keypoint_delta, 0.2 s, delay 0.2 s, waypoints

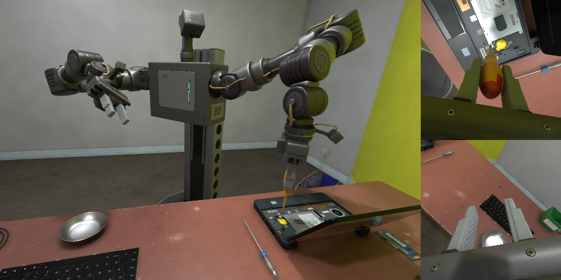R -244 115 513, 54 46 -71, -43 -57 -70, 36. L 222 255 454, 0 100 1, -37 1 -93, 26. Camera 389, 2 32 95, 100 -5 0

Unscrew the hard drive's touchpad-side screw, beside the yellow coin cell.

R500501500501499499501499499 L499500502498500533502501461
